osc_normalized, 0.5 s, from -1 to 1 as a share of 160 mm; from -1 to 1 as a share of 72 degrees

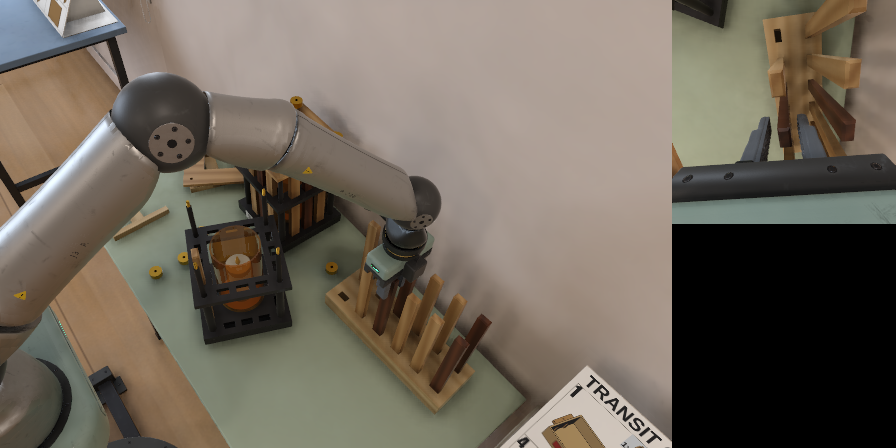R 626 -149 216, 0 0 -100, 100 3 0, 30. Base. Camera 214 -436 985, 42 46 -78, 78 -62 6

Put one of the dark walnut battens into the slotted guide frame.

[-0.001, -0.001, -0.006, 0.000, 0.000, -0.007, 0.98, 0.000, 0.000, 0.000]
